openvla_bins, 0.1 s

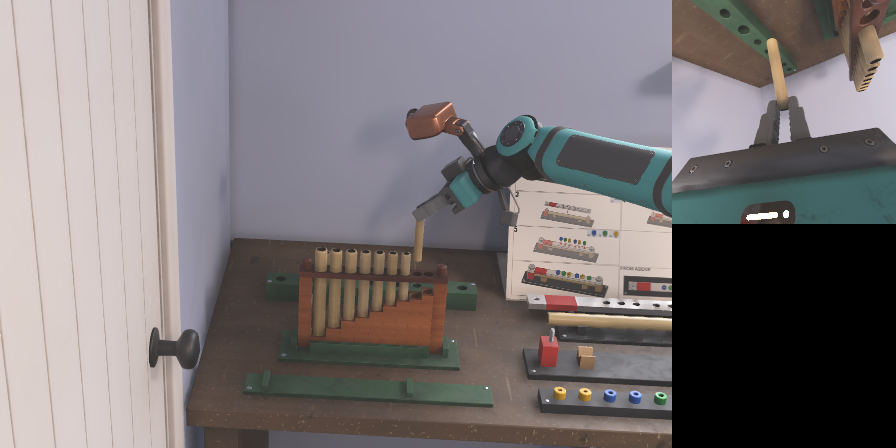R 149 -22 1850, -72 45 53, -38 39 -84, 14. Camera 1008, 3 -90 -44

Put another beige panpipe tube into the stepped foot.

127 125 111 128 128 128 1
